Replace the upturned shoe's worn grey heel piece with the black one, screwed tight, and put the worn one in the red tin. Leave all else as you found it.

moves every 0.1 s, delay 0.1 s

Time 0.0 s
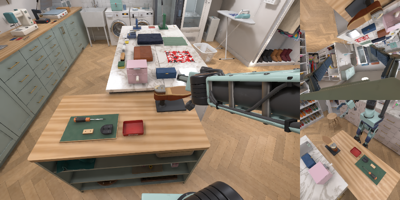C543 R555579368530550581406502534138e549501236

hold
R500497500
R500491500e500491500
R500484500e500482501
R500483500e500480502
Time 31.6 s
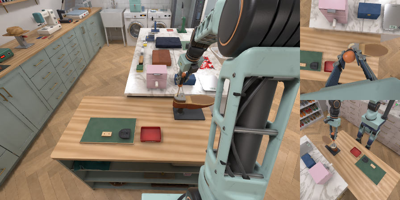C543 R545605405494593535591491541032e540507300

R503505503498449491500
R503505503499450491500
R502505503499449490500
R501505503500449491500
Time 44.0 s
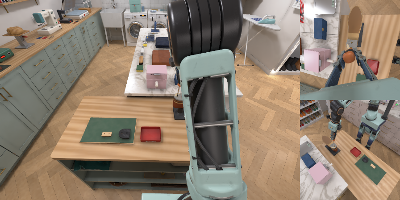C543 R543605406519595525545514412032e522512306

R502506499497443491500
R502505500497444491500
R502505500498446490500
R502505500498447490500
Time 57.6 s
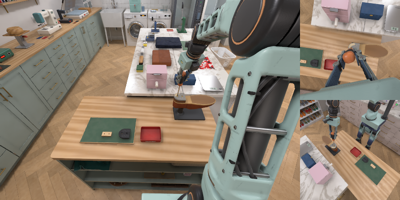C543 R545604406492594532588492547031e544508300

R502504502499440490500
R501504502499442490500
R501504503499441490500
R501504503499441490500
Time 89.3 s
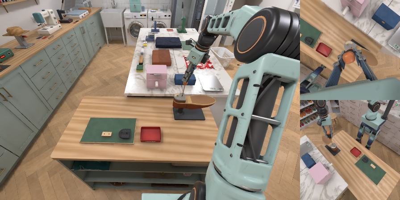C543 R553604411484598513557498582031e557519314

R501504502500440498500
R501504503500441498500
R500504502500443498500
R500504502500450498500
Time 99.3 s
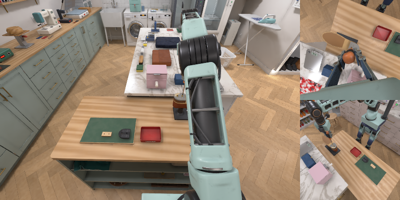C543 R553602412513599489419504441031e532535332

hold
hold
R500505500
R500509500
R500508500
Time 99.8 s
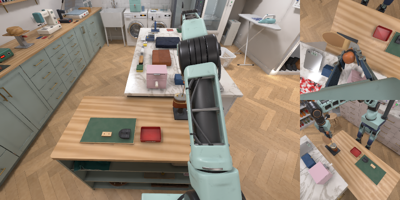C543 R553604412513599489419504441031e532535332

R500505500500499500500
R500505500500491499500
R499505500500479499500
R499505500500463498500
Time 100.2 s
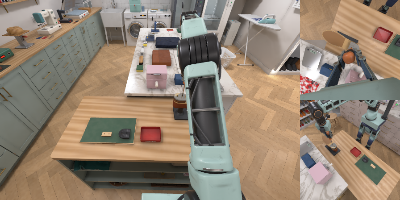C543 R553604412514599491425505434031e532534332

R499505500499450497500e500476479
R500505500499444497500
R501505499499442498500
R501505499499442498500
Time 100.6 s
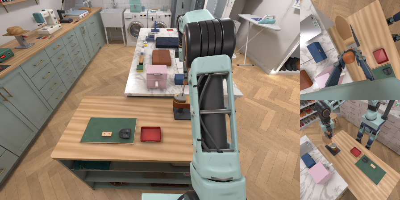C543 R552604412520598505491507401031e531524323

R500505499499441497500
R500505499499442497500
R501505500498442497500
R501505500498441497500
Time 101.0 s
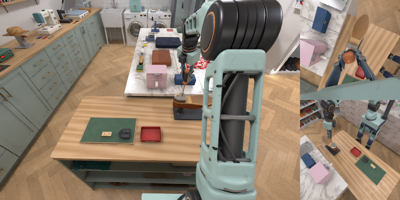C543 R552604411513597520571505430031e537515313

R502505500499443498500
R502505500499442497500
R501505500499441497500
R501505501499441497500
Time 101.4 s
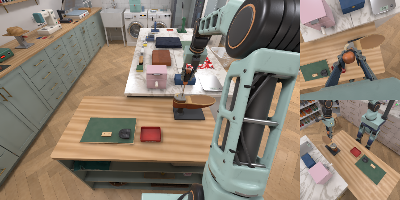C543 R552604410497597524600501509031e548513309

R502504501499441497500
R501504502499441497500
R501504502499441497500
R501504502500441498500
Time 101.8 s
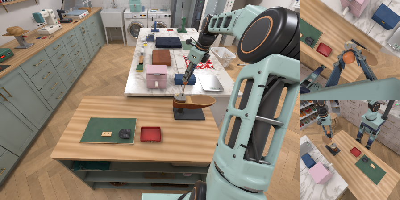C543 R553603411484598513556498583031e559519314

R501504502500442498500
R501504502500441498500
R500504503500443498500
R500504502500451498500
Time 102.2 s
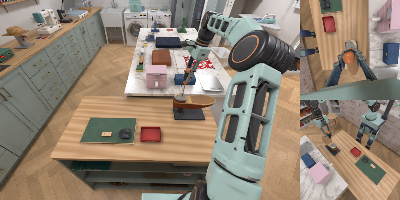C543 R554603411483598497473498596031e564531324

R500504501500461498500
R500504501500478499500
R501505501500493500500
hold
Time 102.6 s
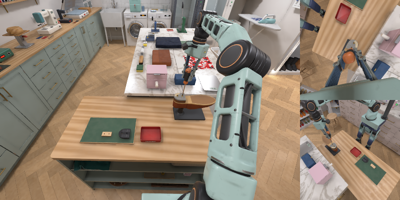C543 R554603412488599490432499574031e561539331

hold
R500497501
R500491501500501500500
R500491500500509500500
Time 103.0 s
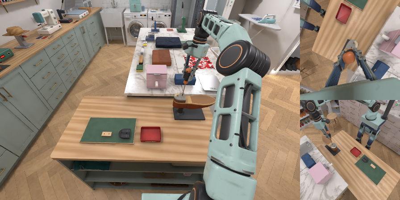C543 R554602412487599490432499574031e561539331

R501496498500521501500
R501500498500537502500
R502500497501550502500
R501499497501557503500e507469471
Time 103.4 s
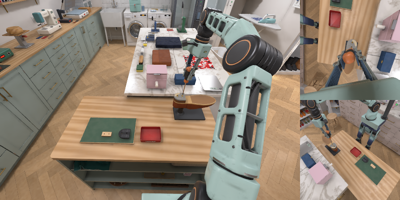C543 R554601411483598496468498595031e563535327

R500499497501559503500
R500500497500559503500
R499500497500558503500
R498499498500559502500
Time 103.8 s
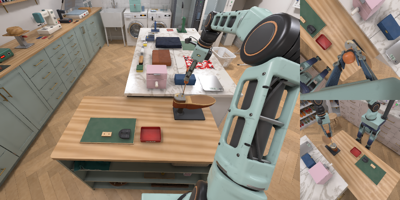C543 R554601410483598513554498584031e563522315

R498499499500558502500
R497500499500559503500
R497500499501558503500
R497500500500557502500
